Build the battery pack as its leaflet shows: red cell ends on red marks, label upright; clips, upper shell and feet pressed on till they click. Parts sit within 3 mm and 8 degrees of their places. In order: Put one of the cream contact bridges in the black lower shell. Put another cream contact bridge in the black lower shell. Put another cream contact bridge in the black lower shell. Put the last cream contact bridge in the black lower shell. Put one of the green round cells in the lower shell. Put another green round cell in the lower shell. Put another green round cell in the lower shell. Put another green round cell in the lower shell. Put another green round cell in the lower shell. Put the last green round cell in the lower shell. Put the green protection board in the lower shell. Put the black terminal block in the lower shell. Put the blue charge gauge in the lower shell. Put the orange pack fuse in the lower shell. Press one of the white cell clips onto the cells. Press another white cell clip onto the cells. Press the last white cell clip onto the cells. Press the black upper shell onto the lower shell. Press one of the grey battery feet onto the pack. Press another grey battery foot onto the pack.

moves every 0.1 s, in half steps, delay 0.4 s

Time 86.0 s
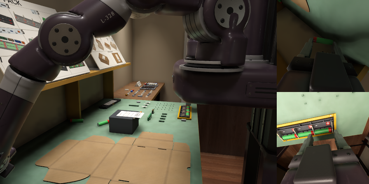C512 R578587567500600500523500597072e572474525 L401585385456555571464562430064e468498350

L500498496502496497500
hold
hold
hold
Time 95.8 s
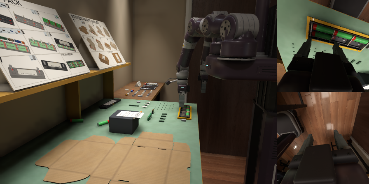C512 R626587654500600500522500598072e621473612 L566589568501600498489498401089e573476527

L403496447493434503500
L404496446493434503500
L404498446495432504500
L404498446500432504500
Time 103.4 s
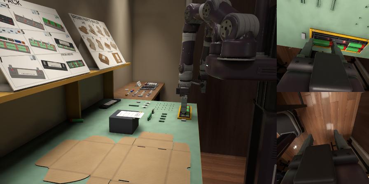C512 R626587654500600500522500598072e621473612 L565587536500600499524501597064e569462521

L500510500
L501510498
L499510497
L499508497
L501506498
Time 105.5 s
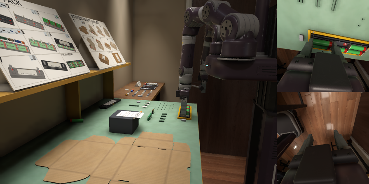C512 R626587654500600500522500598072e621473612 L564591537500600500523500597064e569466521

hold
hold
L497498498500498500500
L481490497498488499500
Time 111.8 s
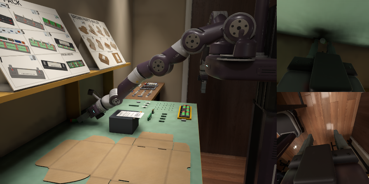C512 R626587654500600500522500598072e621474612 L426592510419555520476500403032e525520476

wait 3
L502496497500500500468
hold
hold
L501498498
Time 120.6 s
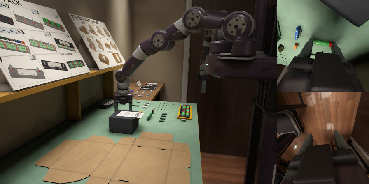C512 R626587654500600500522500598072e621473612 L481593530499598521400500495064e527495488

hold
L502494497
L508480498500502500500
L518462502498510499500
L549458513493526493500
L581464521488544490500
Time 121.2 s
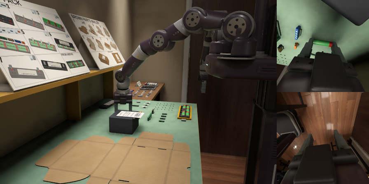C512 R626587654500600500522500598072e621473612 L480593531499598521400500495064e527495488

L601476524485556490500
L604482527485560493500
L607490526487562494500
L607494526489564498500
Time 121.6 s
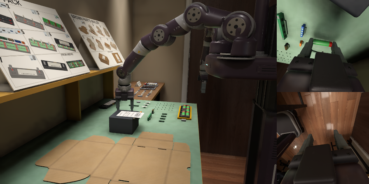C512 R626587654500600500522500598072e621473612 L485588532502598519400501503064e529488490

L608496524493566500500
L607496526494566501500
L607498526496566500500
L608498524497566501500
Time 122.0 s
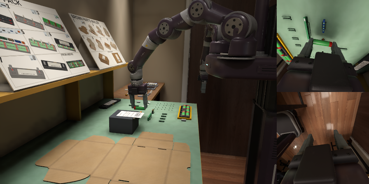C512 R626587654500600500522500598072e621473612 L505584538511599506410508543064e537481499

L608500524502566501500
L606498523503566502500
L606498523505566503500
L605500522508564503500
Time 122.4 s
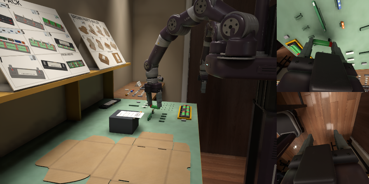C512 R626587654500600500522500598072e621473612 L527584543510599496439510579064e549476507

L600502519509562504500
L587504516509556504500
L563510512508540503500
L538516508506524502500
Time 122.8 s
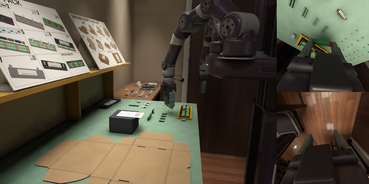C512 R626587654500600500522500598072e621473612 L549584549505600494481507598064e563472512

L515510503
hold
L501500498501500498500
hold
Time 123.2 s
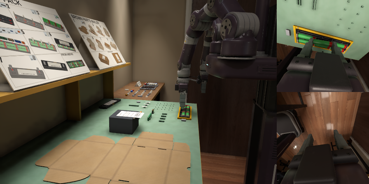C512 R626587654500600500522500598072e621473612 L567586553500600498519502598064e575471515

hold
hold
hold
hold
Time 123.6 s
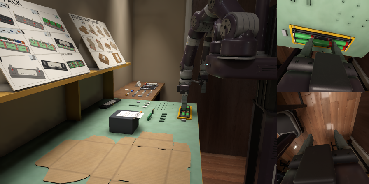C512 R626587654500600500522500598072e621473612 L569587553500600500524500597064e576472515

L498498499
hold
hold
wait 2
L499500497
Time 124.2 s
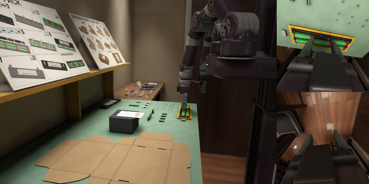C512 R626587654500600500522500598072e621473612 L568587553500600500524500597064e576472515

L499502497500502500500
L501506498
L501508498
L499510497
L498510499
L501510498
L501506498
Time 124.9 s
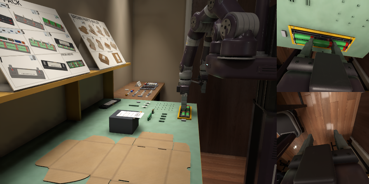C512 R626587654500600500522500598072e621473612 L568588553500600500525500597064e576473515

hold
hold
L499498497500500500510
L499498497500500500508
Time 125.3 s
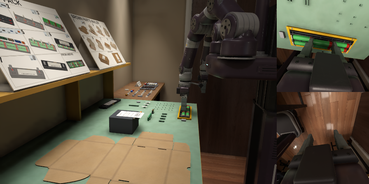C512 R626587654500600500522500598072e621473612 L568591553500600500525500597064e576475516

hold
hold
L498498499500502500500
L487488491500512500500
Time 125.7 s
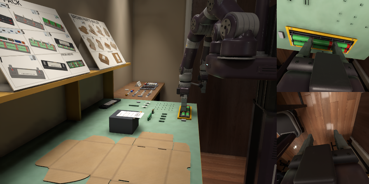C512 R626587654500600500522500598072e621473612 L568591553500600500525500597074e576475516

L470478483500524500461
L445478471500546500500
L423486460500568500500
L412494453500578500500
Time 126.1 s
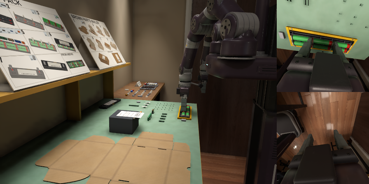C512 R626587654500600500522500598072e621473612 L568591553500600500526500597072e576475516

L408496450500580500500
L407496452499580502500
L407496452499580502500
L407496452499580502500
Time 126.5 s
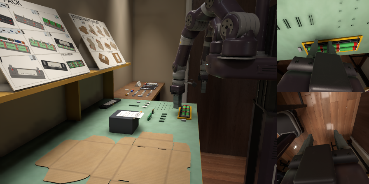C512 R626587654500600500522500598072e621473612 L555587547500600501560499580033e569471512

L409496453499580502500
L415500455499576502500
L426504460499566502500
L446510473499546502500
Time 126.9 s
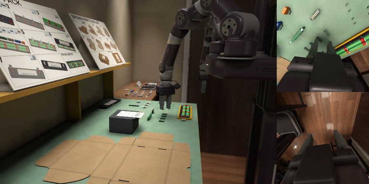C512 R626587654500600500522500598072e621473612 L536586537501600501594499535033e556470506

L469514482499528502500
L487510491499514502500
L496502495
hold
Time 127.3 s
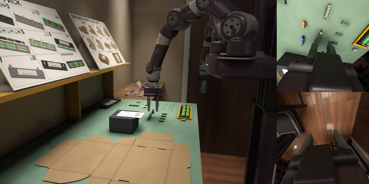C512 R626587654500600500522500598072e621473612 L519587529500600500599500485033e546471500

hold
L500508496502500501494
L500516496
L499518497
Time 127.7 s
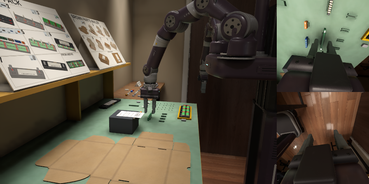C512 R626587654500600500522500598072e621473612 L516589528500600500597500476033e543474499

L498514499
L501510498
hold
L501498498
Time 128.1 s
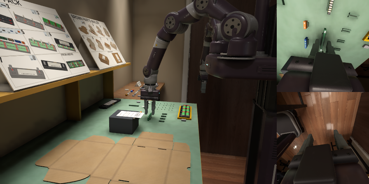C512 R626587654500600500522500598072e621473612 L516591527500600500597500476027e543475499

L501496498500500500473
hold
L501498498
hold
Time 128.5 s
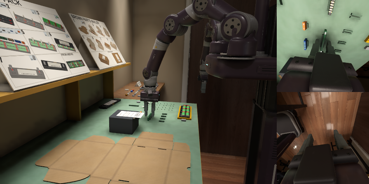C512 R626587654500600500522500598072e621473612 L516593527500600500597500476027e543477499

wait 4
L501496498
L507480500
L519464503
L553466510
L584474521
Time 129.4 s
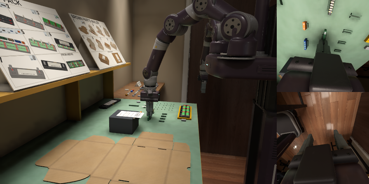C512 R626587654500600500522500598072e621473612 L516593527500600500597500476005e543477499

L600484526
L603488528e564484519
L604492527e566490519
Re500504500 L602492526e564488522
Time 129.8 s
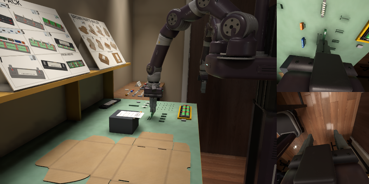C512 R626587654500600500522500598072e621473612 L523587529499600500597501476005e546472500

L596494524
L586500522
L563508517
L538514510
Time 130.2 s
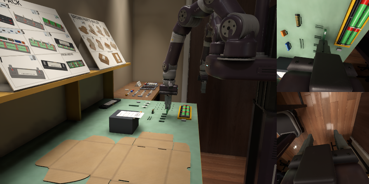C512 R626587654500600500522500598072e621473612 L544585536499600500597501476005e559467504

L518510505
hold
hold
hold
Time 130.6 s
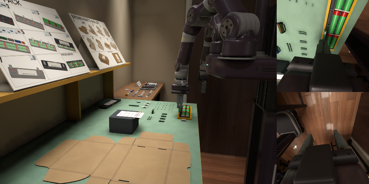C512 R626587654500600500522500598072e621473612 L560586540499600500597501476005e570466509

L501500498
L504502498
L504504498
L502506497
L501506498
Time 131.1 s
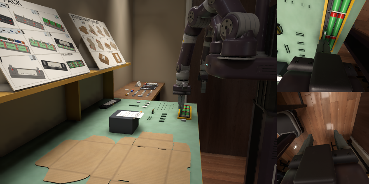C512 R626587654500600500522500598072e621473612 L561587540500600500597500476005e571467509

L501508498
L501508498
L499508497
L498506499
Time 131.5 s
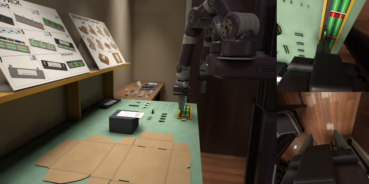C512 R626587654500600500522500598072e621473612 L562588540500600500597500476005e571468510

L498504499
L498504499
L499506497
L499508497
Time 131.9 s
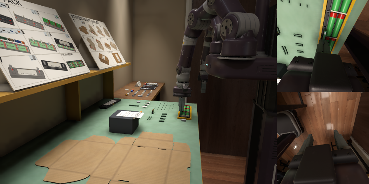C512 R626587654500600500522500598072e621473612 L562589540500600500597500476005e571470510

L499498497
hold
L500500500
hold
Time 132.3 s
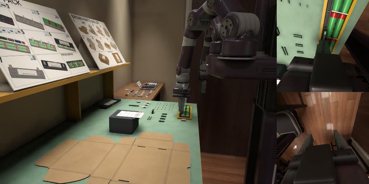C512 R626587654500600500522500598072e621473612 L562590541500600500597500476005e571470510

hold
hold
hold
L498500499
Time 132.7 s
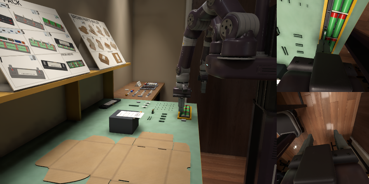C512 R626587654500600500522500598072e621473612 L562590541500600500597500476005e571470510

hold
L499500497
L500500496
hold
L504500498
hold
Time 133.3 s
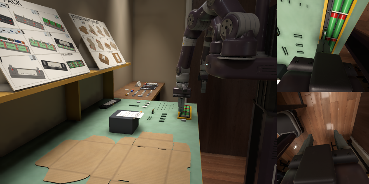C512 R626587654500600500522500598072e621473612 L561590541500600500597500476005e571470510

hold
L503498499
L502498501
hold
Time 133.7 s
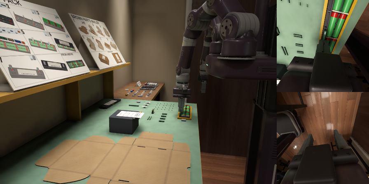C512 R626587654500600500522500598072e621473612 L561590540500600500597500476005e571470510

L500500500
hold
L501502498
L501504498
L501504498
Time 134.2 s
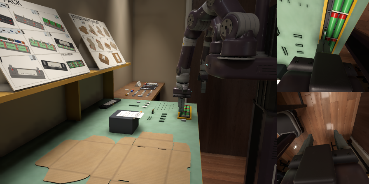C512 R626587654500600500522500598072e621473612 L562590541500600500597500476005e571471511

hold
hold
L501498498500500500510
L501498498500500500508
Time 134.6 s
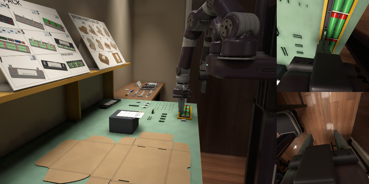C512 R626587654500600500522500598072e621473612 L562591540500600500597500476005e571471511

hold
hold
hold
hold
L498498499
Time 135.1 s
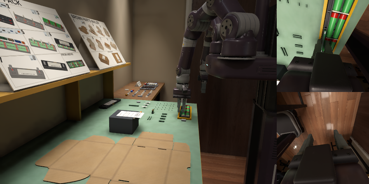C512 R626587654500600500522500598072e621473612 L562591541500600500597500476014e571471511

L484486502
L466474509500500500520
L436474518
L410484525
L395492530
L392494531
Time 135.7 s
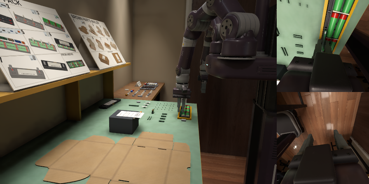C512 R626587654500600500522500598072e621473612 L561590541500600500597500476013e570471511

L398498529
L410500525502500501500
L434508517
L459514512
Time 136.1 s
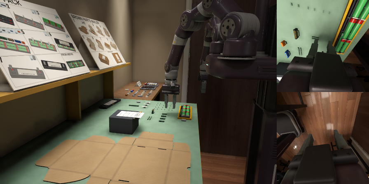C512 R626587654500600500522500598072e621473612 L544587546500600500597500475033e561472510

L481512504
hold
hold
hold
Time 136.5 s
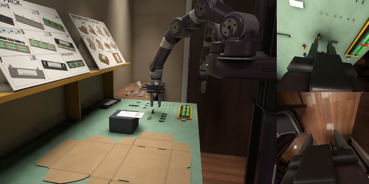C512 R626587654500600500522500598072e621473612 L525587551501600500597499475033e551480510

hold
L502508497500500500494
L500516496
L500518496
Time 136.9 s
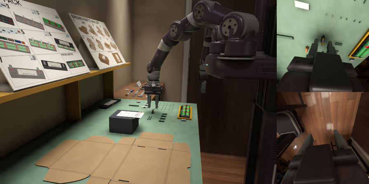C512 R626587654500600500522500598072e621473612 L523589552500600500597500476033e550483510

L499514497
L501508498
hold
hold
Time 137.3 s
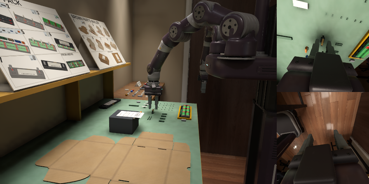C512 R626587654500600500522500598072e621473612 L523591552500600500597500476027e550485510

L501498498500500500473
hold
hold
hold
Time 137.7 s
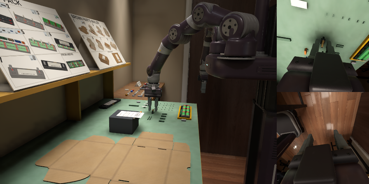C512 R626587654500600500522500598072e621473612 L523593552500600500597500476027e550487510

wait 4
L502496497
L507480497
L517466499
L550464504
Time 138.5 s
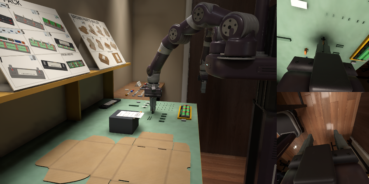C512 R626587654500600500522500598072e621473612 L522593552500600500597500476005e550487510

L581472507500500500500
L596482510
L601488510
L602490508
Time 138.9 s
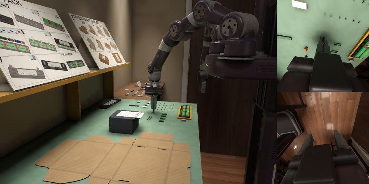C512 R626587654500600500522500598072e621473612 L525589552500600500597500476005e551483510

L599490509
L593494507
L583500508
L561508506
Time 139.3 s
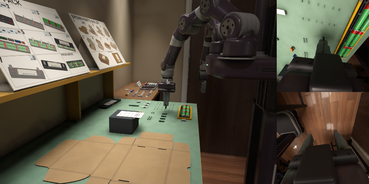C512 R626587654500600500522500598072e621473612 L545585555499600500597501476005e561475513

L536512504
L516510501
L504502500
hold
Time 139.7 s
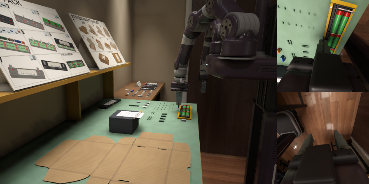C512 R626587654500600500522500598072e621473612 L563585557500600500597500476005e572472515

hold
hold
L499504497
L499508497
L499510497
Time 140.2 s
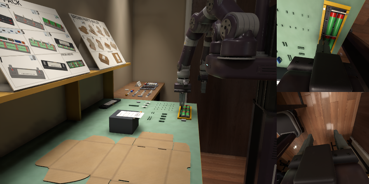C512 R626587654500600500522500598072e621473612 L566587557500600500597500476005e575473516

L501508498
L501508498
L499506497
L499504497
L498504499
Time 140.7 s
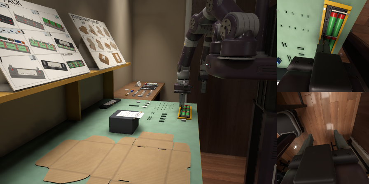C512 R626587654500600500522500598072e621473612 L566588557500600500597500476005e575474517

L498506499
L499508497
hold
hold
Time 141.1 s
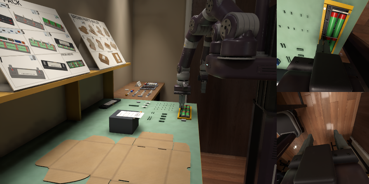C512 R626587654500600500522500598072e621473612 L566590557500600500597500476005e575476517

hold
hold
L501500498500500500510
L501500498500500500508
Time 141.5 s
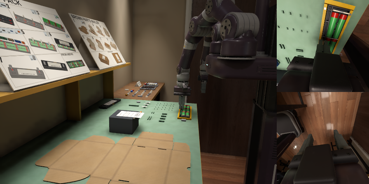C512 R626587654500600500522500598072e621473612 L566591557500600500597500476005e574477517

hold
L499498497
hold
hold
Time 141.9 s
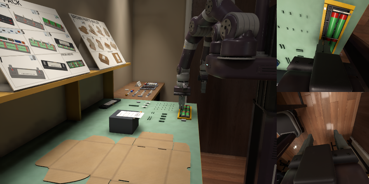C512 R626587654500600500522500598072e621473612 L566591557500600500597500476015e574477517

L494492494
L481478488
L456474479500500500520
L429480466
L411490457
